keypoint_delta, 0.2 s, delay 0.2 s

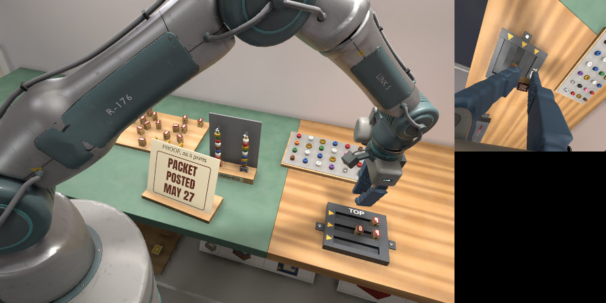R 324 558 514, 0 99 13, 10 -13 99, 19. Base. Camera 686, 1 65 76, 100 -2 0

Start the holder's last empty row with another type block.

R520558430503499507515500495 B500500500
